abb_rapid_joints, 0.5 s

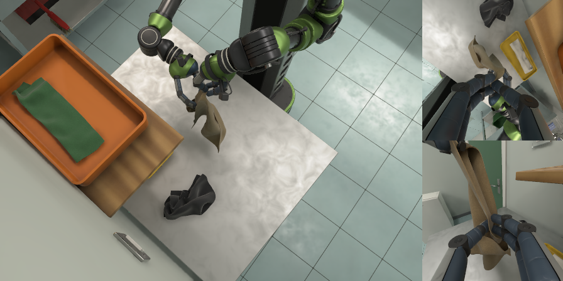R joints -15 -8 92 82 -85 2, 438 87 1090, 49 85 -19, 87 -50 0, 0, tips 0 -8 148, 12 5 146, -12 5 148. L joints -3 -11 142 32 -86 151, 417 122 1206, 17 -17 -97, 70 -67 24, 0, tips 0 6 145, 12 -4 147, -12 -3 147. Torso joints 842. Base. Camera 729 413 2141, -21 -19 -96, -66 75 0
T_ROB_R: MoveAbsJ [-14.9,-8.2,92.0,81.9,-84.8,1.6], vmax, fine, tool0;
T_ROB_R: g_MoveTo 0.0;
T_ROB_R: Set_thumb [0.0,-8.0,147.9];
T_ROB_R: Set_index [11.5,5.3,146.5];
T_ROB_R: Set_middle [-11.5,4.8,147.9];
T_ROB_L: MoveAbsJ [-3.1,-11.0,142.2,32.1,-85.9,150.7], vmax, fine, tool0;
T_ROB_L: g_MoveTo 0.0;
T_ROB_L: Set_thumb [0.0,6.4,145.4];
T_ROB_L: Set_index [11.5,-3.9,147.4];
T_ROB_L: Set_middle [-11.5,-2.9,147.1];
Set_torso [842.3];
Set_base [0.0,0.0,0.0];

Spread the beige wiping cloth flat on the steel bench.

T_ROB_R: MoveAbsJ [-14.4,-7.5,88.5,81.6,-84.7,-0.5], vmax, fine, tool0;
T_ROB_R: Set_thumb [0.0,1.4,143.5];
T_ROB_R: Set_index [11.5,2.6,145.3];
T_ROB_R: Set_middle [-11.5,-1.2,145.4];
T_ROB_L: MoveAbsJ [-2.9,-10.6,143.0,32.2,-86.6,151.0], vmax, fine, tool0;
T_ROB_L: Set_thumb [0.0,-19.0,129.8];
T_ROB_L: Set_index [11.5,17.4,135.6];
T_ROB_L: Set_middle [-11.5,18.0,135.1];
